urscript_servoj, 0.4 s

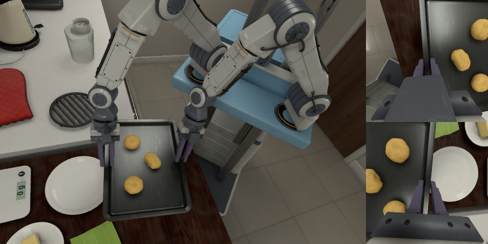R joints 25 39 114 48 24 77, 712 -303 74, 28 20 -94, 58 -82 0, 19. L joints -57 37 122 120 -24 -30, 568 -102 72, 37 7 -93, 58 -80 17, 18. Torso joints 824. Camera 1000 -50 787, -63 -12 -77, -42 89 20
servoj([0.4299, 0.6866, 1.9843, 0.8335, 0.4157, 1.3372]) # right
rq_move(195) # right
servoj([-0.9942, 0.6414, 2.1303, 2.1008, -0.4176, -0.5180]) # left
rq_move(199) # left
set_torso([0.824])

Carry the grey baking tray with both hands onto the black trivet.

servoj([0.6899, 0.6956, 1.9480, 0.7740, 0.4637, 1.3075]) # right
rq_move(254) # right
servoj([-1.0980, 0.7311, 1.8836, 2.3215, -0.4796, -0.8396]) # left
rq_move(254) # left
